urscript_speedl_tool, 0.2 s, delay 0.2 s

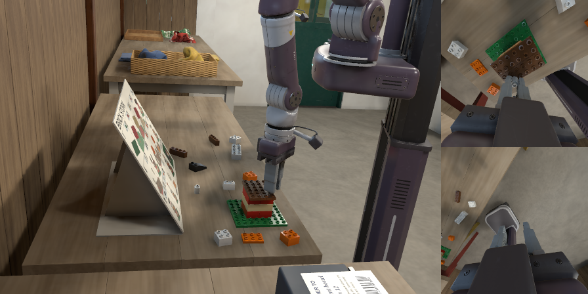R 248 201 1655, 0 100 0, 54 0 84, 37. L 156 431 914, 0 100 0, 58 0 82, 14. Base. Camera 525, 2 35 94, 100 -7 0

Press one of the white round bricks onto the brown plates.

speedl(in_tool([0.000, 0.000, 0.000, 0.00, 0.00, 0.00]), a=5) # right
rq_move(154) # right
speedl(in_tool([0.000, 0.002, 0.019, 0.00, 0.00, 0.00]), a=5) # left
rq_move(254) # left
set_base([0.000, 0.000, 0.00])
